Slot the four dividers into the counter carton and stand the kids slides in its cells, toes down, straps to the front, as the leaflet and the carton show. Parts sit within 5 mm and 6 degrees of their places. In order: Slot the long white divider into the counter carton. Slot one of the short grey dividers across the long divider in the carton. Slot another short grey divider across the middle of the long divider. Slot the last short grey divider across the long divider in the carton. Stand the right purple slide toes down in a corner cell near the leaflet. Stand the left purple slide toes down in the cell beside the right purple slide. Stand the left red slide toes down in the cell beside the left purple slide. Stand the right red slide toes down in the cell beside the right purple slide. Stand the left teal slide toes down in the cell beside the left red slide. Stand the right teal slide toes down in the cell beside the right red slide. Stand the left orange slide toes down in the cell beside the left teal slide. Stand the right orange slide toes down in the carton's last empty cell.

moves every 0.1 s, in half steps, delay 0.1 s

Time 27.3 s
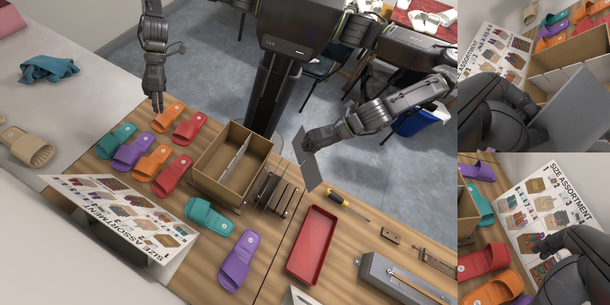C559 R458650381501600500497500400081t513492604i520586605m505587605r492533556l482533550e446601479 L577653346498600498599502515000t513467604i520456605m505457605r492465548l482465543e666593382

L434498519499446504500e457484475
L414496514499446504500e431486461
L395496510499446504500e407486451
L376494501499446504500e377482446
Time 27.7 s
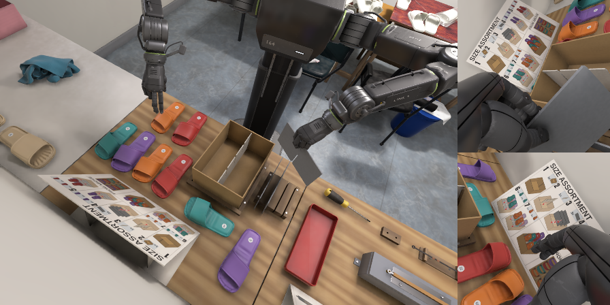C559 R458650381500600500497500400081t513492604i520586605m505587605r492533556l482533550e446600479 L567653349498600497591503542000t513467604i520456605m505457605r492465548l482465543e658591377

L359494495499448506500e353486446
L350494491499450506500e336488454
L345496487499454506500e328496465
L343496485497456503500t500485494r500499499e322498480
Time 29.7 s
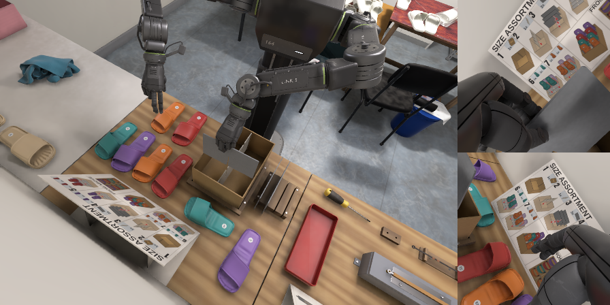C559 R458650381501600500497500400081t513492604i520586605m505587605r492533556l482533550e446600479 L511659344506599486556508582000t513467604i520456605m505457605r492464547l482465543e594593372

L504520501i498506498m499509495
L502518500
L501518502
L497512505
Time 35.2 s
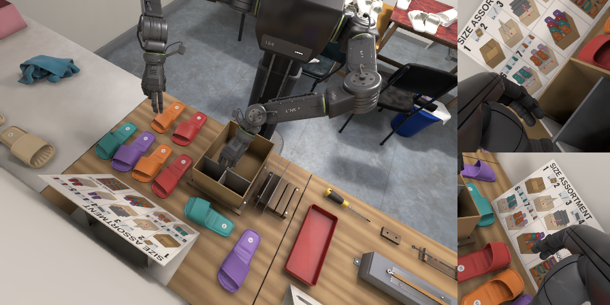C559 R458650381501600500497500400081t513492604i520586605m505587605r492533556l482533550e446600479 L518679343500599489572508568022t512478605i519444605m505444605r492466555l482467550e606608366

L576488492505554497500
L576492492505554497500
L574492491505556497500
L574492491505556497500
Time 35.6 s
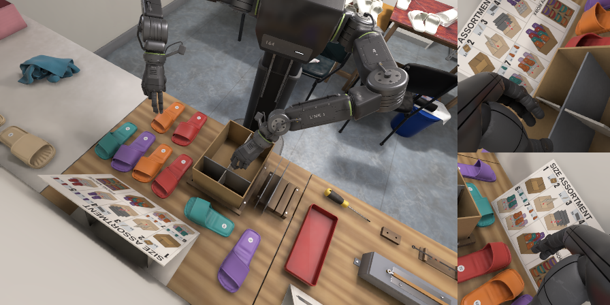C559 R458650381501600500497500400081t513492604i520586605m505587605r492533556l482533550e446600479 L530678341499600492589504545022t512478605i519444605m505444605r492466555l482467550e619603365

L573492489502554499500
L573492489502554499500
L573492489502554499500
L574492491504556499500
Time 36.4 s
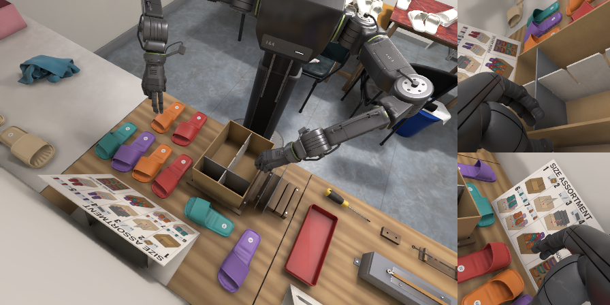C559 R458650381501600500497500400081t513492604i520586605m505587605r492533556l482533550e446600479 L552676338499600496599501488022t512478605i519444605m505444605r492466555l482467550e639611367

L576494492504554499500e519522505
L576496492505554497500
L574500491505552497500
L560522492503542497500
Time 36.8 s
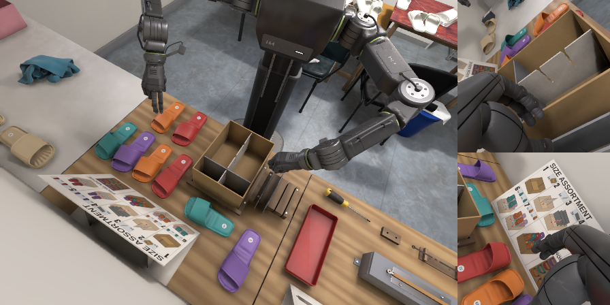C559 R458650381501600500497500400081t513492604i520586605m505587605r492533556l482533550e446600479 L563675337499600499592500461022t512478605i519444605m505444605r492466555l482467550e642614368

L542540496502528499500
L523540499
hold
hold
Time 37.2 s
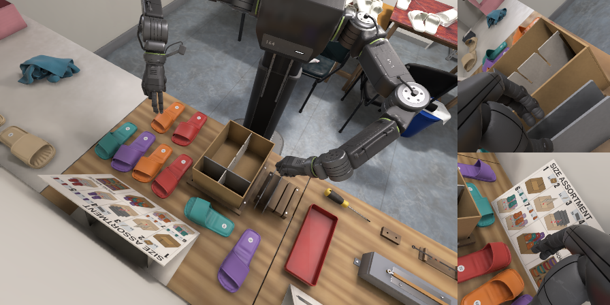C559 R458650381501600500497500400081t513492604i520586605m505587605r492533556l482533550e446600479 L568681336499600500586501450022t512478605i519444605m505444605r492466555l482467550e642618368

L504502501
hold
hold
L500518502500502498500
L497538503
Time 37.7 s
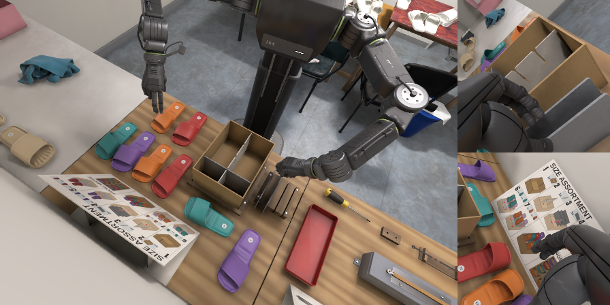C559 R458650381501600500497500400081t513492604i520586605m505587605r492533556l482533550e446600479 L568682336500600500586500449022t512478605i519444605m505444605r492466555l482467550e641619368

L497552505
L497554505498502500500
L499550504e485522501
L501544504e484518498
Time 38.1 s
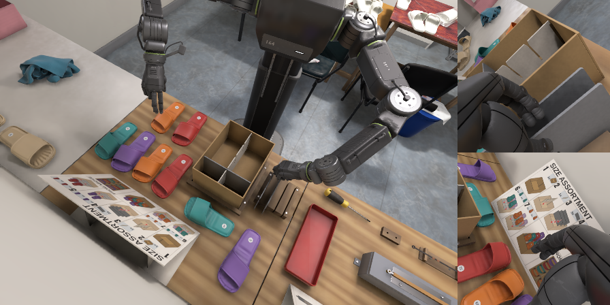C559 R458650381501600500497500400081t513492604i520586605m505587605r492533556l482533550e446600479 L567690336500600500586500448022t512478605i519444605m505444605r492466555l482467550e639623368

L501532502
hold
Lm500495501
Lt500497500i500502500m500500501
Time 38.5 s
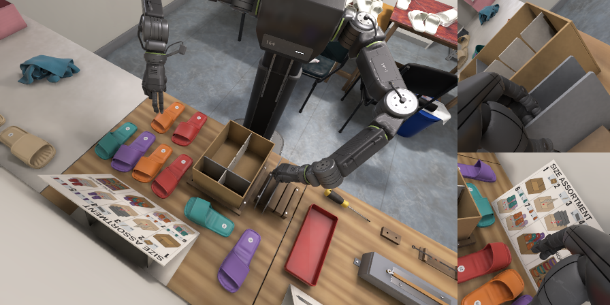C559 R458650381500600500497500400081t513492604i520586605m505587605r492533556l482533550e446600479 L568693336500600500586500449020t512478605i519444605m505448604r492466555l482467550e638624368

Lt500495500i500504500m500503501
Lt500495500i500504500
Lt500495500i500504500m500503501
Lt500495500i500505500m500504501
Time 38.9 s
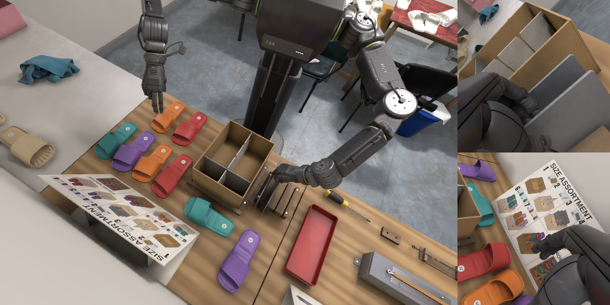C559 R458650381501600500497500400081t513492604i520586605m505587605r492533556l482533550e446600479 L567694336500600500586500448010t512473605i520448605m505453605r492466555l482467550e638624368

Lt500495500m500504500
Lt500495500i500505500m500505500
Lt500495500i500505500
Lt500500499i500505500m500500499
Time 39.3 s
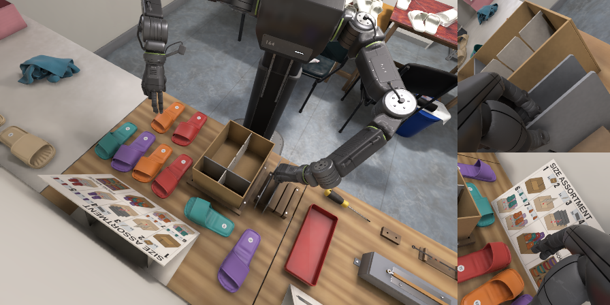C559 R458650381501600500497500400081t513492604i520586605m505587605r492533556l482533550e446600479 L567694336500600500586499448001t512469605i520454606m505456606r492466555l482467550e638624368

Lt500496498i500501499m500503498
Lt501490496i499502498m500506497r500500499l501500499
Lt502484495i499504498m500508497r500500497l501500498
L501492502t502483494i499506498m499508496
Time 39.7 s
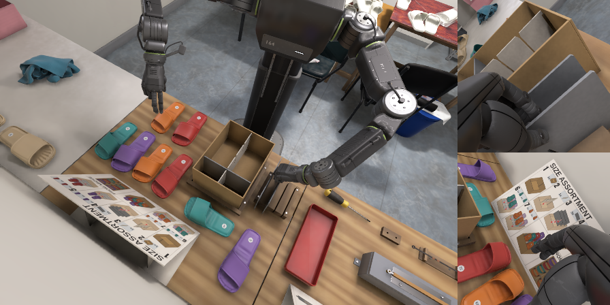C559 R458650381501600500497500400081t513492604i520586605m505587605r492533556l482533550e446600479 L567694336500600500586499448000t513467604i519455605m506456606r492466554l482467549e638624368

L501466502m499509496l500500498
L501432502t501485495m499510495r500500498l500500498
L501398502r500500498
L502372500r500500498l500500498e519438498
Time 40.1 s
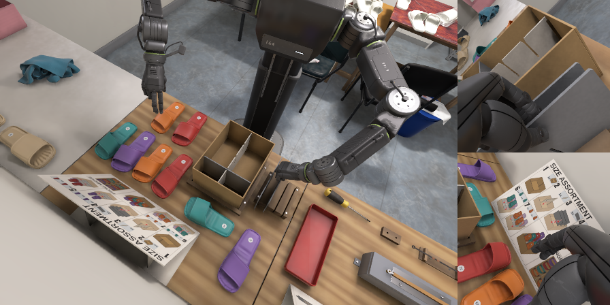C559 R458650381501600500497500400081t513492604i520586605m505587605r492533556l482533550e446600479 L567686336500600499586499448000t513467605i520456605m508456606r492466551l482467546e640621368

L504358501e515432497
L501352502502498500500t501485494r500500498l500499498e512432501
L494358507502492500500e512436503
L483370512502484500500e507440504
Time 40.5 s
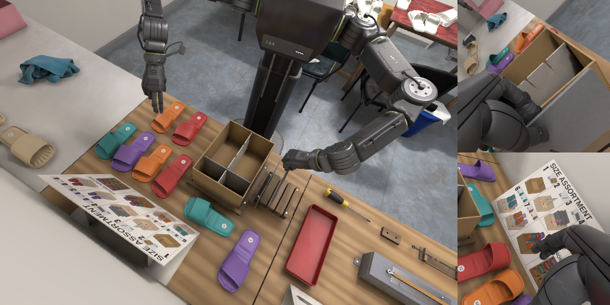C559 R458650381501600500497500400081t513492604i520586605m505587605r492533556l482533550e446600479 L567664336500600499586500449000t513467605i520456605m508457606r492466549l482466544e643610368

L469406517500472502500r499499499l500499499
L459444523500460502500
L453476526500452502500
L450490527500450502500
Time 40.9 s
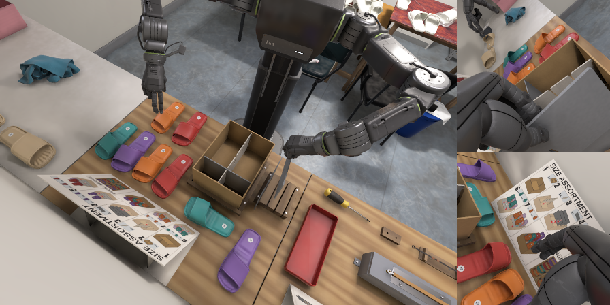C559 R458650381501600500497500400081t513492604i520586605m505587605r492533556l482533550e446600479 L561653339500600499594499466000t513467605i520456605m508457606r491465548l482465543e645603369

L450496527499450504500t501485494i499505498m497510494r500499499l500500499
L450496527499450504500e491466502
L450498527499448504500
L450496527501448504500
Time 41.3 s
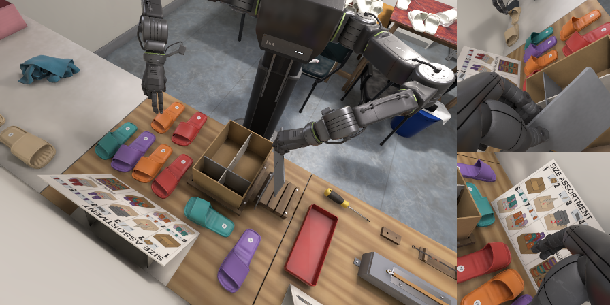C559 R458650381501600500497500400081t513492604i520586605m505587605r492533556l482533550e446600479 L553652343500600498600500492000t514467605i520456605m507457606r491465547l482465543e644599369

L450496527501448504500
L450496527499448506500
L453498526499448504500
L452498528499450504500e445434507
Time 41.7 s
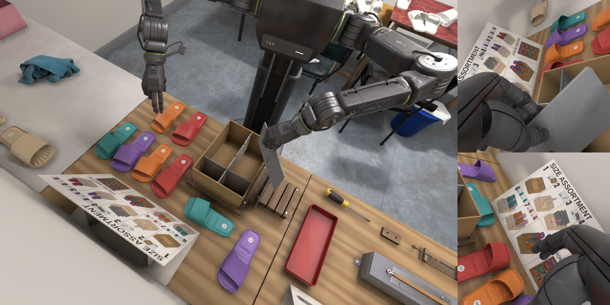C559 R458650381501600500497500400081t513492604i520586605m505587605r492533556l482533550e446600479 L545652346498600498598502520000t514467605i520455605m507457605r491464547l482465543e639591369

L452498528499450504500e438440508
L452498528499448504500e435448507
L452496528499448504500e433464504
L453496526499448504500e431474504
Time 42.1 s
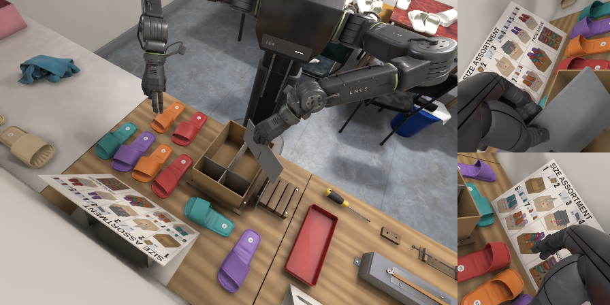C559 R458650381501600500497500400081t513492604i520586605m505587605r492533556l482533550e446600479 L538652350498600497589503546000t514467605i520455605m507457605r491464547l482465543e630582371

L451496525499448504500
L451498525499448504500
L448496527499448506500
L448498527499448506500
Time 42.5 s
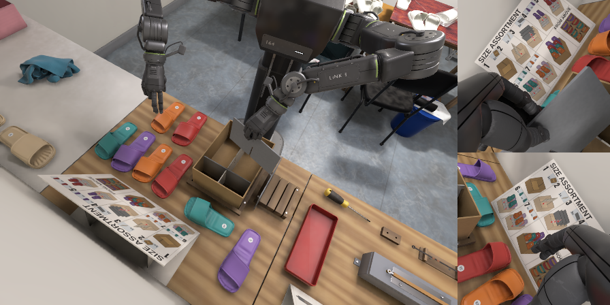C559 R458650381501600500497500400081t513492604i520586605m505587605r492533556l482533550e446600479 L530652354497600496573505568000t514467605i520455605m507457605r491464547l482465543e619580371

L450502527497452503500
L453506526496456499500
L462520522493468494500e425526504
L471530518492482490500e434532502
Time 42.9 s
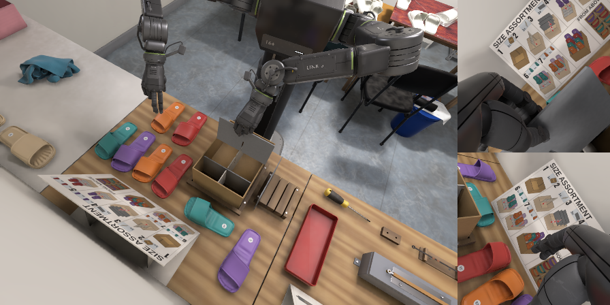C559 R458650381501600500497500400081t513492604i520586605m505587605r492533556l482533550e446600479 L522653357498600494554506584000t514467605i520455605m507457605r491464547l482465543e606581372

L485528513
L494516509495498495500
hold
hold
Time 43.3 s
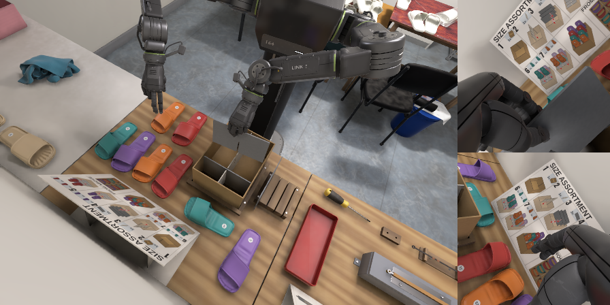C559 R458650381501600500497500400081t513492604i520586605m505587605r492533556l482533550e446600479 L520656358503600491552507585000t514467605i520455605m507457605r491464547l482465543e601584372

hold
L502500500t502484493i499504498m497510494r500499500
hold
L502508499502506499500
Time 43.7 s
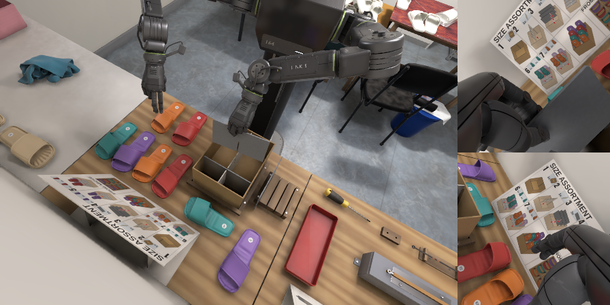C559 R458650381501600500497500400081t513492604i520586605m505587605r492533556l482533550e446600479 L520657359503600491552507585000t514467604i521455605m507457605r492464547l482465543e601584372

L505514497503512497500
L505520495503514497500t500485494
L505520495503514497500
L505520497503512497500
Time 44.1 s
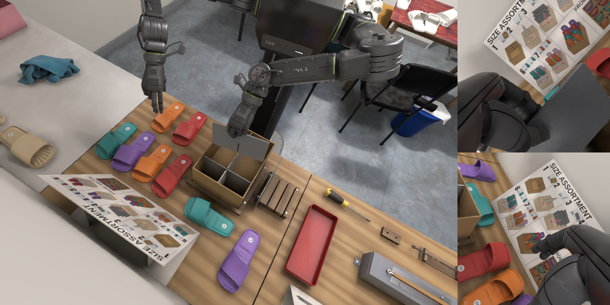C559 R458650381501600500497500400081t513492604i520586605m505587605r492533556l482533550e446600479 L520659358504600492557504582000t515467604i521454605m507457605r492464547l482465543e601586371

L504520499
L503520503
L501518502e498524493
L497512505e496528493
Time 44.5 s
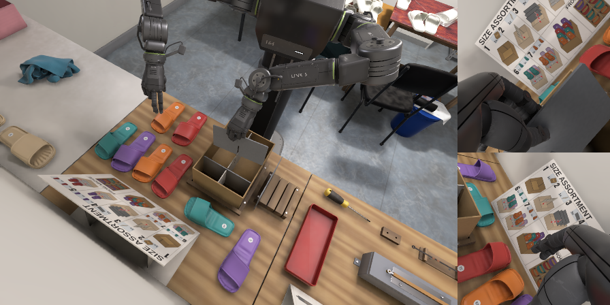C559 R458650381501600500497500400081t513492604i520586605m505587605r492533556l482533550e446600479 L520663358505600493560503580000t515467604i521454605m507457605r492464547l482465543e601588371

L492508508e496530493
L492512508501500502500
L497514505
L504518501503500505500
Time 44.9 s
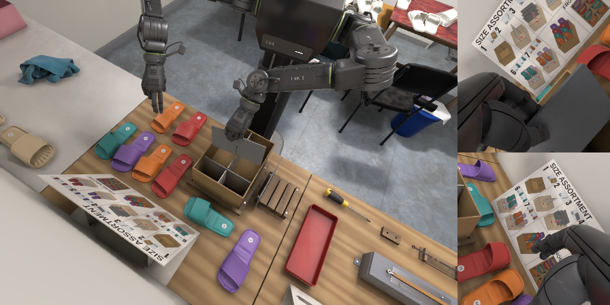C559 R458650381501600500497500400081t513492604i520586605m505587605r492533556l482533550e446600479 L518664359504600493560503580000t515467604i521454605m507457605r492464547l482465543e601592370

L509516498502500507500
L514516495504500509500
L518514494506498510500
L516510494
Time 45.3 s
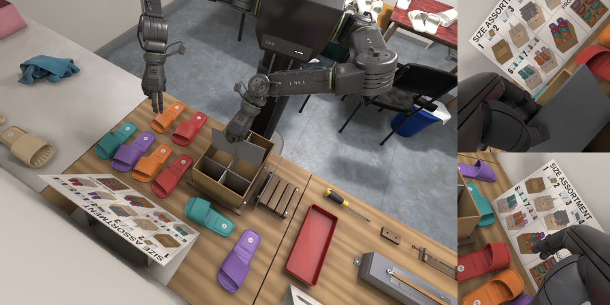C559 R458650381501600500497500400081t513492604i520586605m505587605r492533556l482533550e446600479 L520667358501600495560503580000t515467604i521454605m507457605r492464547l482465543e604595368

L511504497503500505500
hold
hold
L501500502
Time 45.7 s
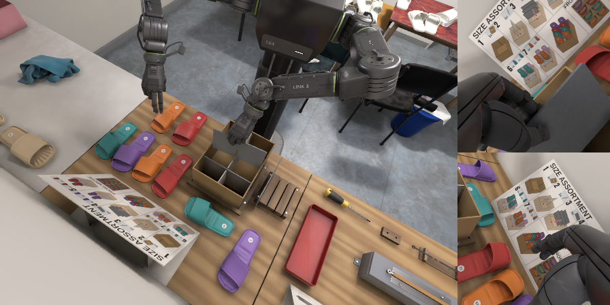C559 R458650381501600500497500400081t513492604i520586605m505587605r492533556l482533550e446600479 L520668357499600497560504580000t515467604i521454605m507457605r492464547l482465543e605596368

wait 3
L504504501500506502500
L504512501498512501500
L504526501498514501500
L506538501498514501500
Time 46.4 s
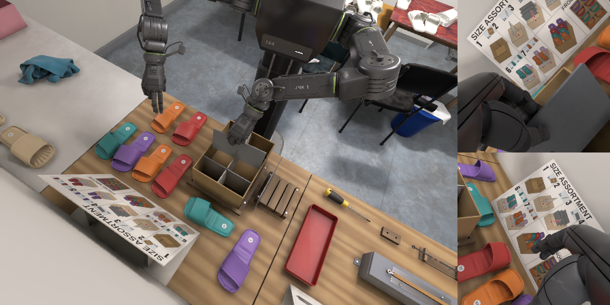C559 R458650381501600500497500400081t513492604i520586605m505587605r492533556l482533550e446600479 L520669357498600496562504578000t515467604i521454605m507457605r492464547l482465543e606597367

L504552501e499530496
L504564501500504502500e488540497
L501576502500498502500t499485494m497509495e488556497
L502584500e491580496
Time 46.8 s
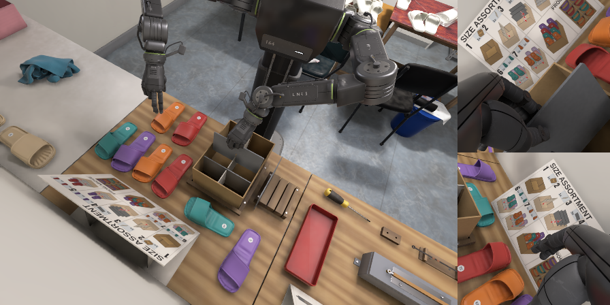C559 R458650381501600500497500400081t513492604i520586605m505587605r492533556l482533550e446600479 L521677357497600496566505575000t514467604i521454605m507457605r492464547l482465543e605603367

L502584500500494500500e490584500
L504578501500494500500m500507497
L504562501
L503546503t500489496i499505498m500505497e497548503
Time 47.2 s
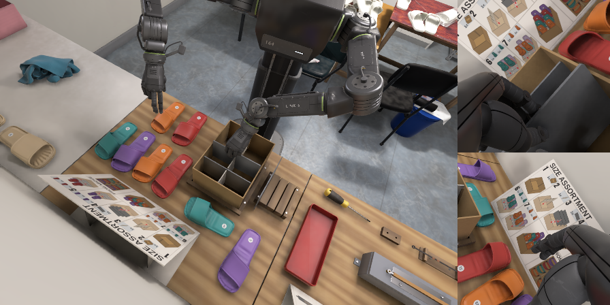C559 R458650381501600500497500400081t513492604i520586605m505587605r492533556l482533550e446600479 L521690357497600496564505577000t514466604i521454605m505457606r492464547l482465543e604614367

Lt500496499i500502500m499502499e501534502
Lt500501500i500499500m500500499
Lt500501500i500498500m500499500
L504502501t500501500i500498500m500498500
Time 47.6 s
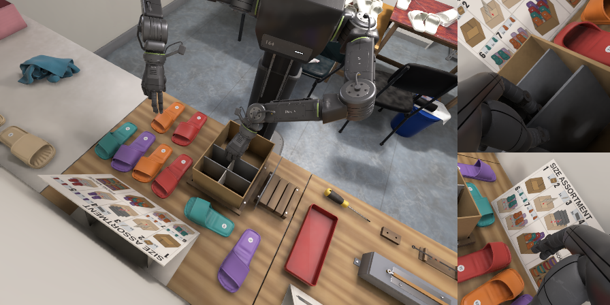C559 R458650381501600500497500400081t513492604i520586605m505587605r492533556l482533550e446600479 L520694357497600496563505577001t514468605i521453605m505456606r492464547l482465543e605618367

Lt500502500i500497500m499498500
L502500500t500506500i500494500m499493500r500501501l500500501
Lt499509500i500491500m500489500r500500503
Li499494500m501491500r500501504l500501503
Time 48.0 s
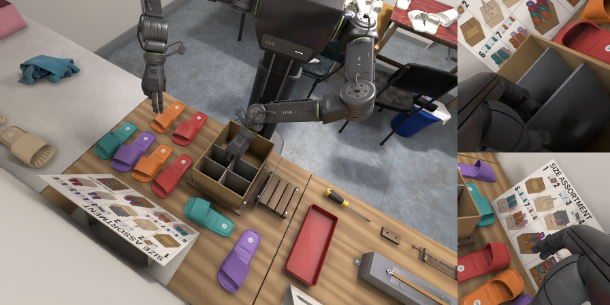C559 R458650381501600500497500400081t513492604i520586605m505587605r492533556l482533550e446600479 L521695357497600496563505577010t513472605i521448605m504451606r492464548l481465543e605619367

Ll501502505
Lm501498500r500503504
Lr500501504l500500503
Lr500501503l500500501
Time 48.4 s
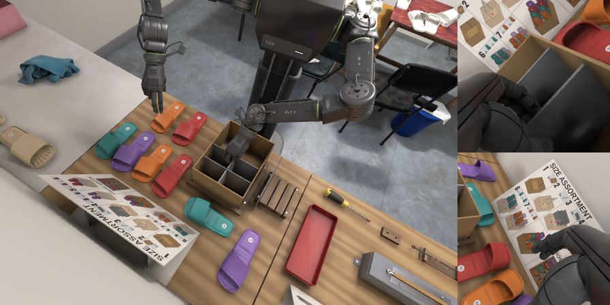C559 R458650381501600500497500400081t513492604i520586605m505587605r492533556l482533550e446600479 L520695357497600496563505577022t513478605i520444605m505444606r492466553l482467548e605619367

Ll500500501
Lr500500501
Ll500500501
L504492501
L504464501l501500501
L504434499
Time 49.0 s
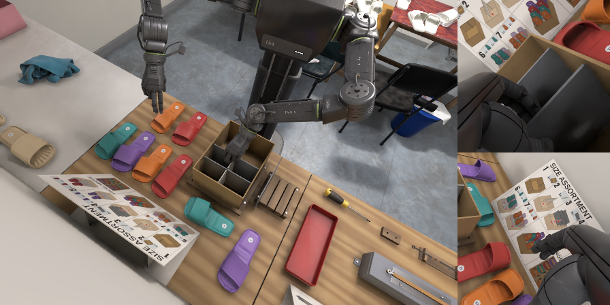C559 R458650381501600500497500400081t513492604i520586605m505587605r492533556l482533550e446600479 L521694357497600496563505577022t513478605i520444605m505443606r492466555l482467550e605618367

L515414496500512500500e529440491
L527412490500524500500e547430491
L541432485500538500500
L550458481500546498500
